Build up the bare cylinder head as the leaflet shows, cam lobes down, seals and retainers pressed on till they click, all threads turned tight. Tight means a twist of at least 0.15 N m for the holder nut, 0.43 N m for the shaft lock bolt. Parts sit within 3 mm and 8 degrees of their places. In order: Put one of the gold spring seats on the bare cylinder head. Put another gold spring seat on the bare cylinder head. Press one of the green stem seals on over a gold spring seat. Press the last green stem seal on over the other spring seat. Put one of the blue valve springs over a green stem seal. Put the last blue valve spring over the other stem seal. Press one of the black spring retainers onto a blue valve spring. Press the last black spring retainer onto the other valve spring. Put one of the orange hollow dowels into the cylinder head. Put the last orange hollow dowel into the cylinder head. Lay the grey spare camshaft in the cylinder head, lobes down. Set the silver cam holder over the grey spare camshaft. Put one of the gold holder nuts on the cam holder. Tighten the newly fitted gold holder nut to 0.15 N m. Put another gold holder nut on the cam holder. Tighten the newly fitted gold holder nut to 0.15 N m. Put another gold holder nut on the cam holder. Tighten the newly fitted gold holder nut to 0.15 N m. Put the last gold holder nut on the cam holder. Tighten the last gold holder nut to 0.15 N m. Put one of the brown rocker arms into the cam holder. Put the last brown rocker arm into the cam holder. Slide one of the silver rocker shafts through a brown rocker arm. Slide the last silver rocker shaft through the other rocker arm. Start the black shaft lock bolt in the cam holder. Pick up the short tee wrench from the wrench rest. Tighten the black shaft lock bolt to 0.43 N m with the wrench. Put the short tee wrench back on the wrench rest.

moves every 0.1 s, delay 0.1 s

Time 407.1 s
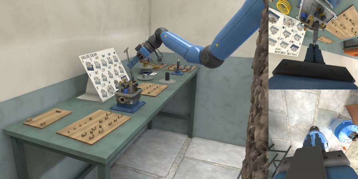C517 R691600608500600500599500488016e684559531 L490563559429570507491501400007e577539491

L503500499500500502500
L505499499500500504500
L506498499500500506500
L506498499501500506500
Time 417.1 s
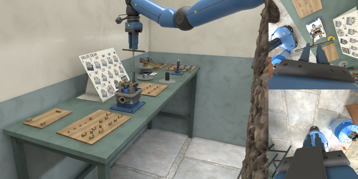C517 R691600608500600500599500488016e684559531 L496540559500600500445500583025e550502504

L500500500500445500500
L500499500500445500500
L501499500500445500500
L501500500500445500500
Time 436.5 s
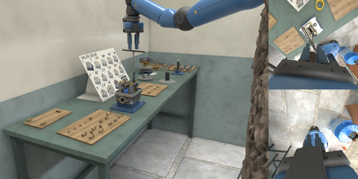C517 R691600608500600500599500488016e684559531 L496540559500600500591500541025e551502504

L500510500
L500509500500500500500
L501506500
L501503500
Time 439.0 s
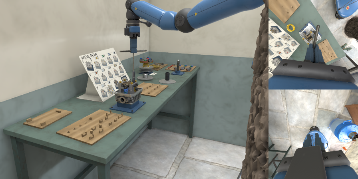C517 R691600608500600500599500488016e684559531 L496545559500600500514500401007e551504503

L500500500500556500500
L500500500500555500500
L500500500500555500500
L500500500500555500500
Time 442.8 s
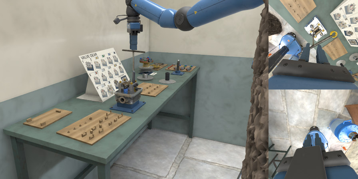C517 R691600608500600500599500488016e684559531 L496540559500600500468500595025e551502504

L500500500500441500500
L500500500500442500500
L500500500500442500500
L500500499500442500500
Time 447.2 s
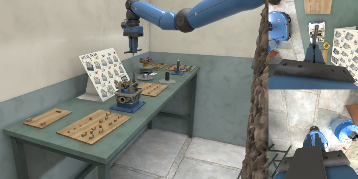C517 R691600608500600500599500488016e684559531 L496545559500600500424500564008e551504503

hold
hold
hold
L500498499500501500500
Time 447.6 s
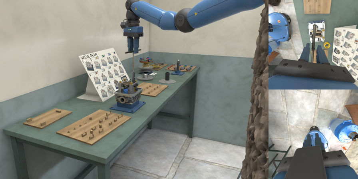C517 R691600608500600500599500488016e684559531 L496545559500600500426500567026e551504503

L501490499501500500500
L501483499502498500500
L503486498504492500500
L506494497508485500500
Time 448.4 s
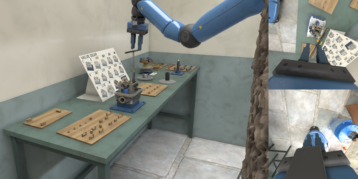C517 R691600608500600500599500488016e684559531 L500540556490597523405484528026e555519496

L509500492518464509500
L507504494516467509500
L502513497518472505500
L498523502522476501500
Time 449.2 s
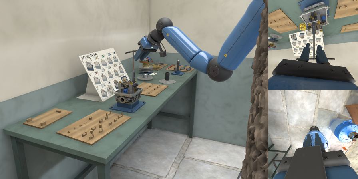C517 R691599608500600500599500488016e684559531 L501554555448569550424489435026e580548475

L492522506516488505500
L489518508509493504500
L488514509504496502500
L489511509
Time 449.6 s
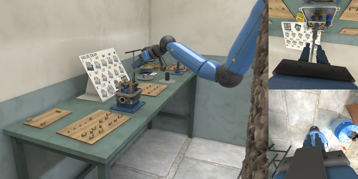C517 R692599608500600500599500488016e684559531 L497563558435554553436500423026e587553469

L493506506
L497501502
hold
hold
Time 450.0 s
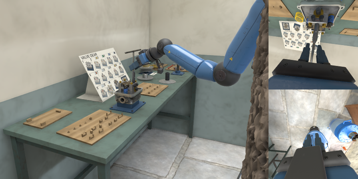C517 R691600608500600500599500488016e684559531 L494565560435554553437500423026e585552471

L501500500500500500474
hold
L500500500
hold
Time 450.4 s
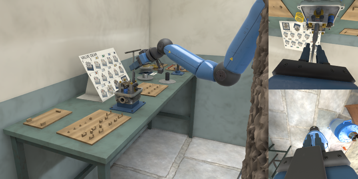C517 R691600608500600500599500488016e684559531 L495565560435554553437500423017e585552471

hold
hold
hold
L500495500
L500490499
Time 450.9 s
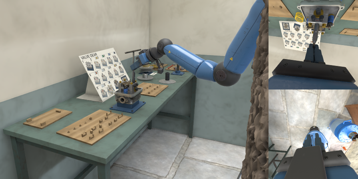C517 R691600608500600500599500488016e684559531 L495565560435554553437500423007e585552471

L500483499500499500500
L500478497500498500500
L499480491499495498500
L498487484497490496500
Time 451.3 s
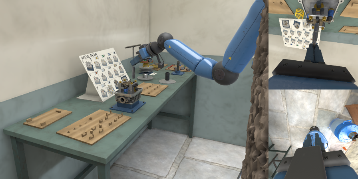C517 R691600608500600500599500488016e684559531 L495557559434555552439500421007e584551472

L497495479496486494500
L497500475496484492500
L496503466495479489500
L496505458494474486500
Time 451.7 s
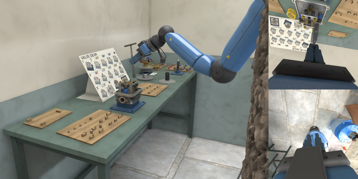C517 R691600608500600500599500488016e684559531 L493556548431565533458501409007e583550474

L497505463496477488500
L498505473498483490500
L499507474498483490500
L499510470499481488500
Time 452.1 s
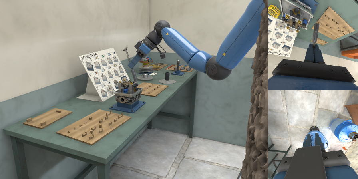C517 R691600608500600500599500488016e684559531 L492559534438578508489501401007e579548477

L500513468501479486500
L500515468501479486500
L500513474502483488500
L500512479502486490500
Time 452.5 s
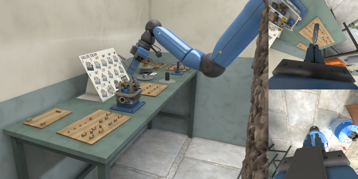C517 R691600608500600500599500488016e684559531 L491565520455589491520500402007e573545477

L501515475504482488500
L501519470507478485500
L501518473507480486500
L501513479506485489500
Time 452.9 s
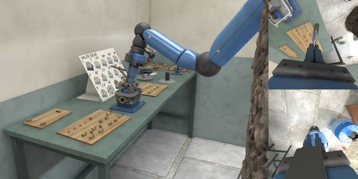C517 R691600608500600500599500488016e684559531 L491572508477597489547501412007e568543474

L501512482507486489500
L501513481510485487500
L501515477515482484500
L501517475520479481500
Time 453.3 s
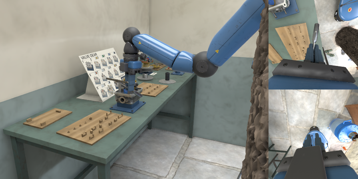C517 R691600608500600500599500488016e684559531 L492579500499600499567501426007e563542468

L500516476524479480500
L500514479526480482500
L500510485522484487500
L500506490516489491500
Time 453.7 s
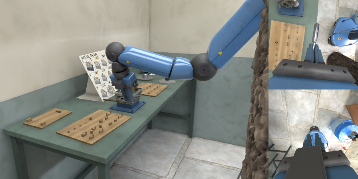C517 R691599608500600500599500488016e684559531 L492586490521590538587500451007e558542455

L499502495509494496500
hold
hold
hold
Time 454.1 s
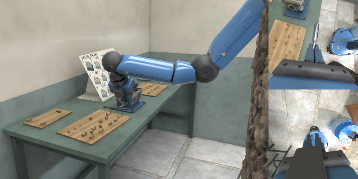C517 R691600608500600500599500488016e684559531 L491587488523584550591501457007e557543450

hold
B501501500
B504502500
B508503500
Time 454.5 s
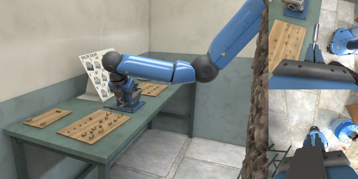C517 R691599608500600500599500488016e684559531 L491587488523584549590501457007e557543450

B512505500
B516506500
B519508500
B521509499
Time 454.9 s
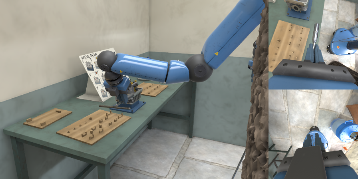C517 R685599610500600500599500488016e679559533 L485587490523584549590501457007e552543452

B523510499
B526511500
B529512500
B531513500
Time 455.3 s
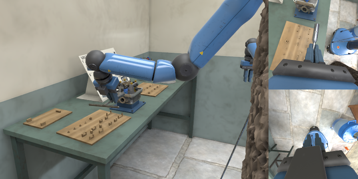C517 R674599614500600500599500488016e668559536 L474587494523584549590501457007e541543456

B533514499
L500500500 B535514499
B536515500
B537516500
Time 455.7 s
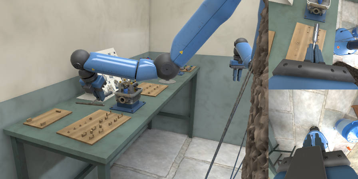C517 R657600621500600500599500488016e649559543 L457587501523584549590501457007e523543463

B538516499
B539516499
B539516500
B539516500
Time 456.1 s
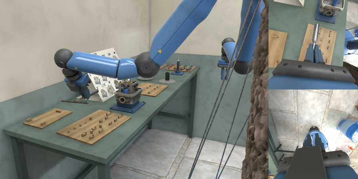C517 R642599626500600500599500488016e636559548 L441587507523584549590501457007e509543468

B539516500
B538516499
B537516499
B535515500
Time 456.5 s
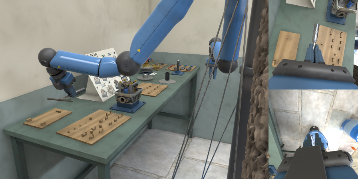C517 R622600633500600500599500488016e614559556 L422587514523584549590501457007e487543476

B534514500
B532513499
B530512499
B527512500
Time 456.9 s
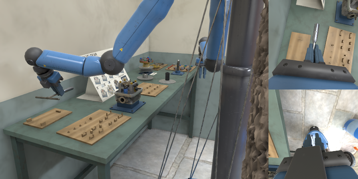C517 R609599638500600500599500487016e603559560 L408587519523584549590500457007e476543480

B525511500
B522509500
B520508500
B517507500
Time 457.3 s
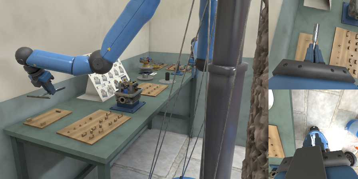C517 R598599642500600500599500487016e591559564 L397587523523584549590500457007e464543484

B513506499
B509504500
B506502500
B503501500
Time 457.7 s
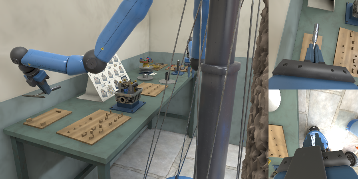C517 R593600644500600500599500487016e585559567 L392587526523584549590500456007e458543487

hold
hold
hold
hold
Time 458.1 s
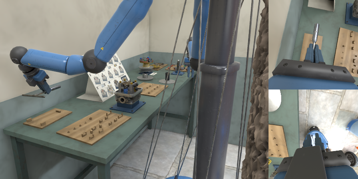C517 R593600644500600500599500487016e584559567 L392587526523584549590501456007e457543487

L499503497
L499508494
L500517495
L501525497
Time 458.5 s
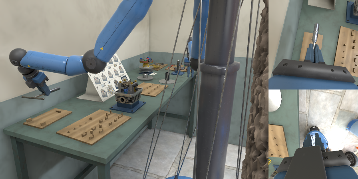C517 R593600644500600500599500487016e584559567 L391590524523584549590501456007e457543486

L500532499
L500535500499499500500
L500532500
L500525499
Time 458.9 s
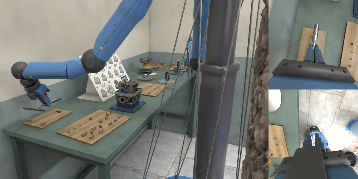C517 R593599644500600500599500487016e584559567 L392605524524584549590500457007e456542486

L500514499
L500504500
L500500500
hold
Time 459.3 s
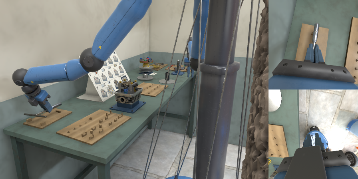C517 R593599644500600500599500487016e584559567 L392610524523584549590500457007e455541487

hold
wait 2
L501507500
L501514500500501500500
L501512500
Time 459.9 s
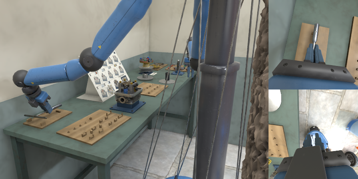C517 R593600644500600500599500487016e584559567 L392613524523584549590500457007e455541487

L500507500
hold
hold
L501500500500500500523
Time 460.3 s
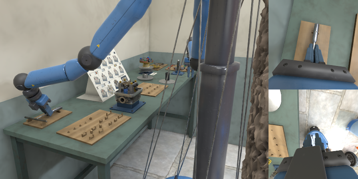C517 R593600644500600500599500487016e584559567 L392615524523584548590500456007e453539487

hold
hold
hold
hold
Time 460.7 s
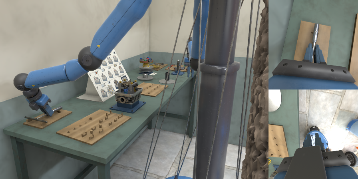C517 R593600644500600500599500487016e584559567 L392616524523584549590500456026e453540487

L500500500
L500498500
L500487500
L500475500499500500500
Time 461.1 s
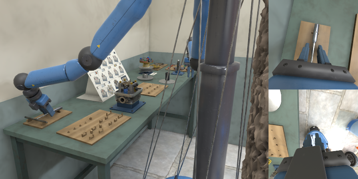C517 R593600644500600500599500487016e584559567 L392614524523584548590500456030e453540487

L500466498494500502500
L499460497488500506500
L498455495479500510500
L497453493471500513500
